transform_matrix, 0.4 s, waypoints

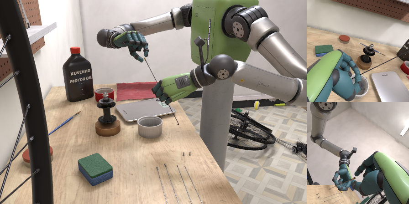R 443 159 258, -14 80 -58, -47 47 75, 4, tips 15 33 124, 15 60 126, 7 43 74, -10 41 66, -21 39 59. L 426 285 159, 11 -76 -64, -99 -14 -1, 0, tips 18 -39 106, 19 -51 108, 7 -44 68, -10 -42 60, -22 -40 54. Camera 743 1043 469, -33 -86 -38, -93 36 0
right matrix: -0.873 -0.468 -0.140 0.443 -0.379 0.467 0.799 0.159 -0.308 0.751 -0.584 0.258; gripper: 0.004; thumb: 0.015 0.033 0.124; index: 0.015 0.060 0.126; middle: 0.007 0.043 0.074; ring: -0.010 0.041 0.066; little: -0.021 0.039 0.059
left matrix: 0.076 -0.991 0.112 0.426 -0.637 -0.135 -0.759 0.285 0.767 -0.014 -0.642 0.159; gripper: 0.000; thumb: 0.018 -0.039 0.106; index: 0.019 -0.051 0.108; middle: 0.007 -0.044 0.068; ring: -0.010 -0.042 0.060; little: -0.022 -0.040 0.054

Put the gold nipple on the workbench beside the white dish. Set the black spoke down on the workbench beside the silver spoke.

right matrix: -0.886 0.444 -0.138 0.442 0.161 0.572 0.805 0.157 0.436 0.690 -0.578 0.260; index: 0.015 0.061 0.125; little: -0.022 0.039 0.059
left matrix: 0.077 -0.991 0.112 0.426 -0.638 -0.135 -0.758 0.285 0.767 -0.013 -0.642 0.158; thumb: 0.019 -0.041 0.105; index: 0.020 -0.049 0.107; little: -0.021 -0.040 0.053
